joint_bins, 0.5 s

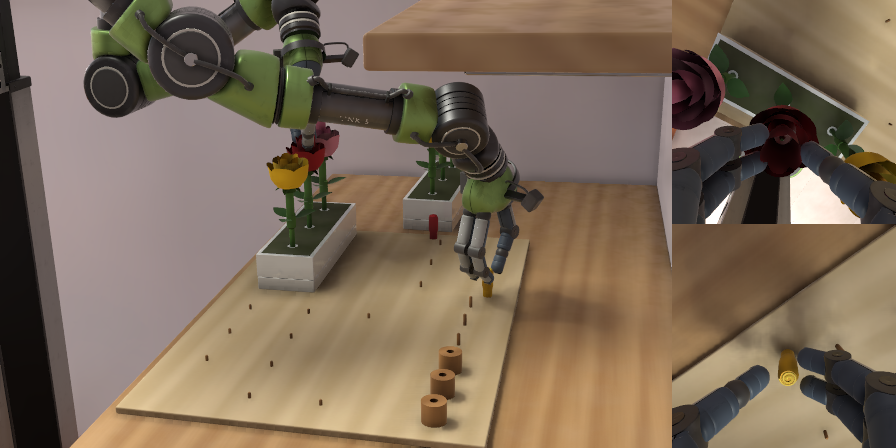R joints -21 38 41 32 -50 126, 669 57 52, 1 1 -100, -49 -87 -1, 21, tips 0 -19 145, 12 18 146, -12 19 146. L joints -2 -11 135 35 -102 131, 380 150 210, -1 2 -100, 41 -91 -2, 23, tips 0 20 145, 12 -20 146, -12 -19 147. Torso joints 768. Base. Camera 797 -1203 546, -25 91 -32, 97 25 -4

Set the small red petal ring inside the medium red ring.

128 128 128 128 128 128 7 128 133 128 128 122 128 128 122 128 128 128 128 128 128 128 67 128 134 128 128 122 128 128 121 129 128 128 128 128
